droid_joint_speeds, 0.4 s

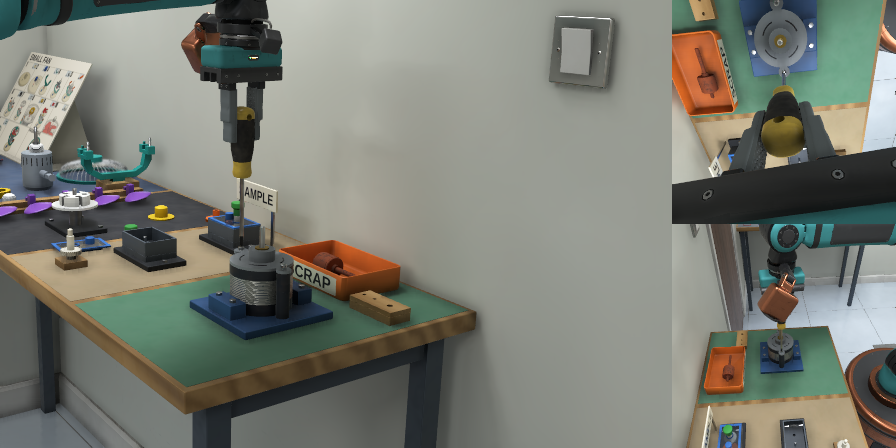R joints 4 2 81 0 95 -81, 683 -51 256, 1 0 -100, -98 22 -1, 31. Camera -278 -803 442, 83 51 -25, 53 -85 4

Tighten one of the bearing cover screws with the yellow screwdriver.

[0.00, -0.01, 0.03, -0.01, -0.03, -1.67, 0.80]
